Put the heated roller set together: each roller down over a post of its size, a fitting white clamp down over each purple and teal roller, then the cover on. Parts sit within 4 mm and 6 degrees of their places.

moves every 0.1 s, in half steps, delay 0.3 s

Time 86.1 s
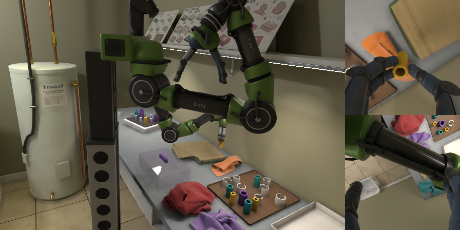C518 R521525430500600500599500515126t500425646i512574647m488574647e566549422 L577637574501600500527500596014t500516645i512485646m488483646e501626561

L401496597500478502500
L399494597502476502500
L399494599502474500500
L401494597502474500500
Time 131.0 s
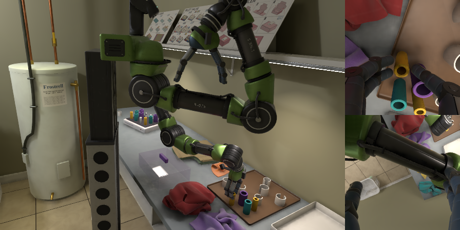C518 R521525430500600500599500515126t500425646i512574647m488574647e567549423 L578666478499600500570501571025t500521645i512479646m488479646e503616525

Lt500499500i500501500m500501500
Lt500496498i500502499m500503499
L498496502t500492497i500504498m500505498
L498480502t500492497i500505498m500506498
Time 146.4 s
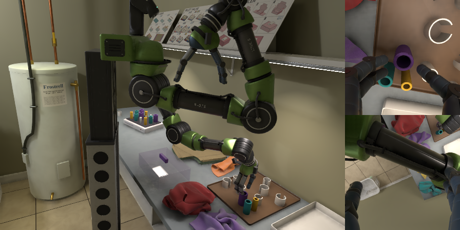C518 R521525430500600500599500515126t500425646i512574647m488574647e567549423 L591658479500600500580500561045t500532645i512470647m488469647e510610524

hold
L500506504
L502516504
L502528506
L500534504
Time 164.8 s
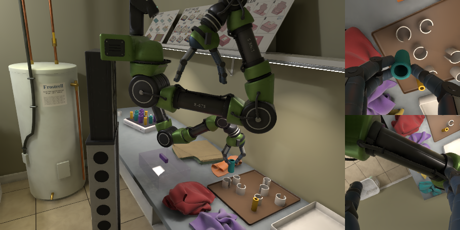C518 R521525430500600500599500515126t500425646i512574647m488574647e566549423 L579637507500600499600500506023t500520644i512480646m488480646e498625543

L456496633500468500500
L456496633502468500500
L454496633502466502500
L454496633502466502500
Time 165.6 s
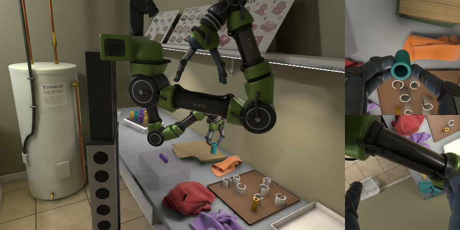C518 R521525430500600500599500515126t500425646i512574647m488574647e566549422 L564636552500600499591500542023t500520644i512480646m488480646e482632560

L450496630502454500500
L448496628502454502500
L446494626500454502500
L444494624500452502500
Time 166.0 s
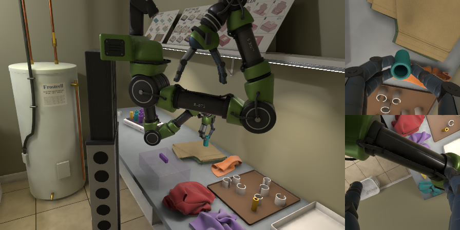C518 R521525430500600500599500515126t500425646i512574647m488574647e566549422 L556635575501600499577500563023t500520644i512480646m488480646e475634564

L442494622502452500500
L440496620502452500500t500491497i500509497
L435496618502452500500
L433496616502452502500
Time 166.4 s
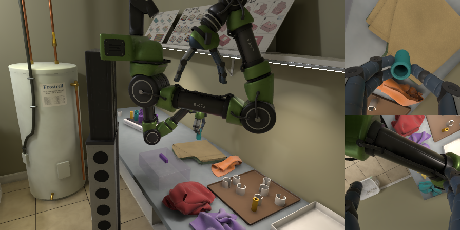C518 R521525431500600500599500515126t500425646i512574647m488574647e566549422 L546634596500600499557501582023t500520644i512480646m488480646e472634567

L431494614502452502500
L429494612502452502500
L425494612502452500500
L421496614502452500500
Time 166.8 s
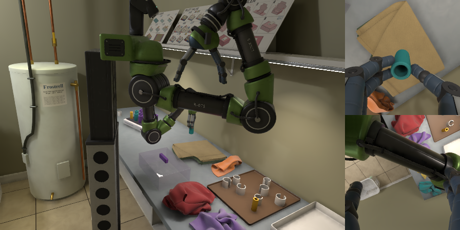C518 R521525431500600500599500515126t500425646i512574647m488574647e566549422 L536634616500600499532501595022t500520644i512480646m488480646e471634569

L419496614502454502500
L417496614502456502500
L417494614502458502500
L415494615502460502500
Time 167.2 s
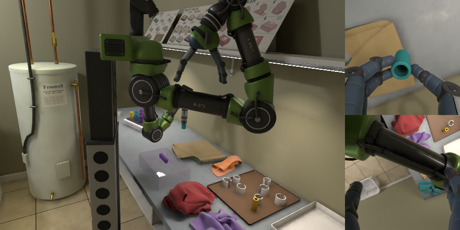C518 R521525431500600500599500515126t500425646i512574647m488574647e566549422 L523633635501600499504501600022t500520644i512480646m488480646e473634574

L415494615502462502500
L415496613502464500500
L415496613502464500500
L413496613502466500500
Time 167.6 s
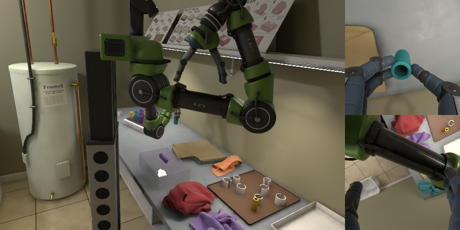C518 R521525431500600500599500515126t500425646i512574647m488574647e566549422 L509632654500600499479501598022t500520644i512480646m488480646e475632582

L413496613502466502500
L413496611500466502500
L413496611500466502500
L413496611502468500500
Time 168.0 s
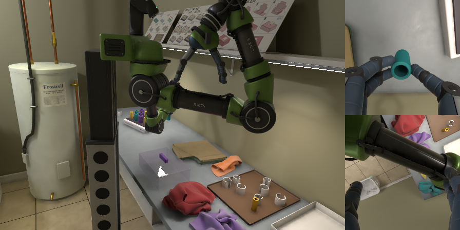C518 R521525431500600500599500515126t500425646i512574647m488574647e566549422 L494632673501600500459501591022t500520644i512480646m488480646e475629593

L415498611502468500500
L417502612502468500500
L419506612502472502500
L421512614502478502500
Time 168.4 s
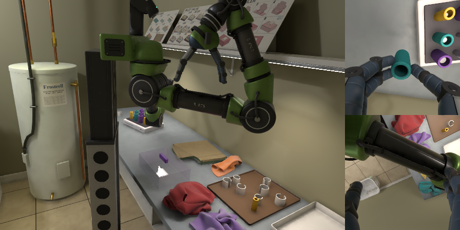C518 R521525431500600500599500515126t500425646i512574647m488574647e566549422 L480631692500600499442501582022t500520644i512480646m488480646e473624607

L427518612502486502500
L433520608
L449520588
L464514563
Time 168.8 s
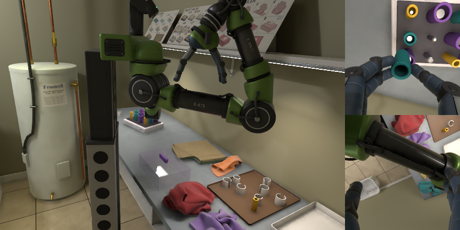C518 R521525431500600500599500515126t500425646i512574647m488574647e566549422 L466633712500600499430501571022t500520644i512480646m488480646e470616621

L481508535
L490502514
Lt500493499i500508498m500508498
Lt500495499i500506498m500506498
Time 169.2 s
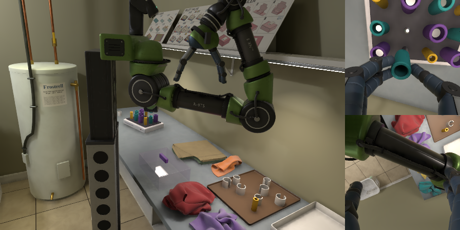C518 R521524431500600500599500515126t500425646i512574647m488574647e566549423 L457637726500600499429501570022t500520644i512480646m488480646e466607631

hold
Lt500493498
hold
L500498496
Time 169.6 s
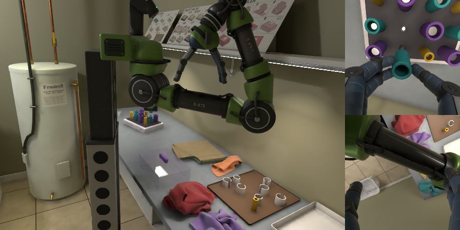C518 R521525431500600500599500515126t500425646i512574647m488574647e566549422 L457637727500600500429500570023t500521645i512480646m488481646e465606632

hold
hold
L498496496
hold
hold
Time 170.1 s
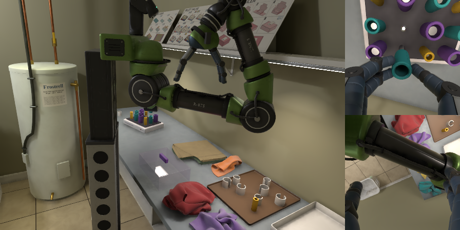C518 R521525431500600500599500515126t500425646i512574647m488574647e566549423 L457637727500600500429500570023t500521645i512480646m488481646e466606632

hold
L498512498
L500526500502500498500
L500536500
L500538498
L498544498
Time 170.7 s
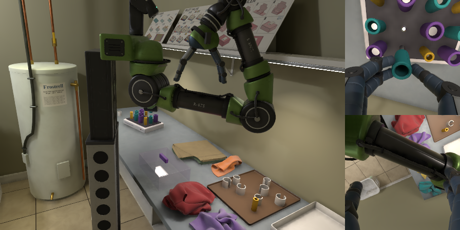C518 R521525431500600500599500515126t500425646i512574647m488574647e566549423 L457637727500600500429500570023t500521645i512480646m488481646e465606632

L498550498
L498552498
L500548498
L500536498
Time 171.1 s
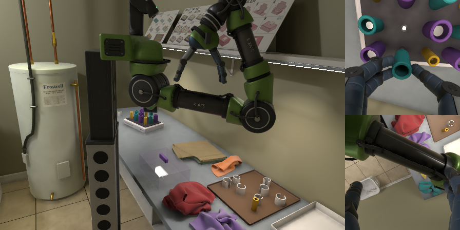C518 R521525431500600500599500515126t500425646i512574647m488574647e566549423 L457644727500600500429500570023t500521645i512480646m488481646e465608631

L500524498
L498510498
hold
Lt500492498
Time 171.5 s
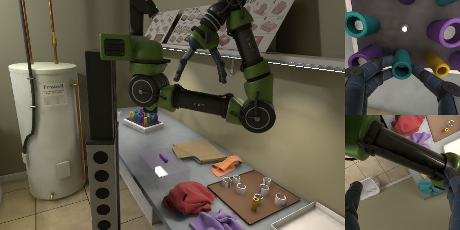C518 R521525431500600500599500515126t500425646i512574647m488574647e566549423 L457653727500600500429500570023t500521645i512480646m488481646e465609629

Lt500492497
hold
Lt500493498i500505499m500505499
Lt500498500i500502500m500502500
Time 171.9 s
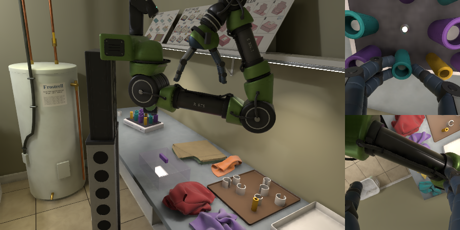C518 R521525431500600500599500515126t500425646i512574647m488574647e566549423 L457654727500600501429500570023t500521645i512480646m488481646e465609629

L498494498t500501500i500499500m500499500
L498480498t500502500i500498500m500498500
L500462494t500503500i500497500m500497500
L509438478500504500500t500503500i500497500m500497500
L523428455500508500500t500501500i500501500m500499500
L542444423500516500500i500501500
L555472398500522500500
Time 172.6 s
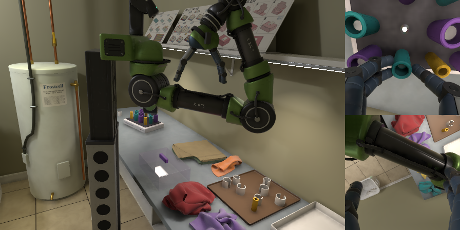C518 R521525431500600500599500515126t500425646i512574647m488574647e566549423 L457652727500600500429500570028t500523645i512478646m488478646e465609629

L563494382498528500500i500499500
L564504378498528500500
L566506376498528500500
L566506376498528500500
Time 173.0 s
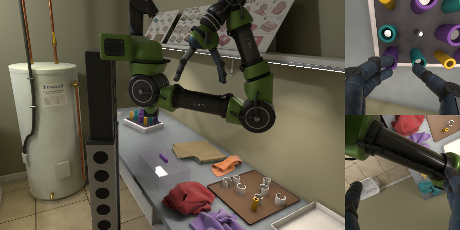C518 R521525431500600500599500515126t500425646i512574647m488574647e566549423 L463642717500600501434499575030t500524645i512478646m488477646e467615622

L566506376498528500500
L564506378498528498500
L566506378498528498500
L566506378498528498500
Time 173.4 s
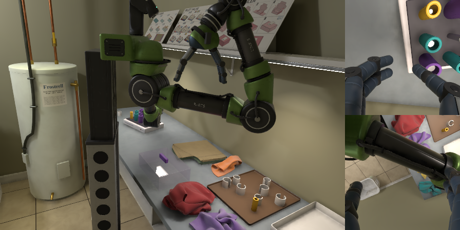C518 R521525431500600500599500515126t500425646i512574647m488574647e566549423 L475643696500600501448499585030t500524645i512477646m488477646e470626604

L566508378498526500500
L564508378498526500500
L564508378498528500500
L564506378498528498500
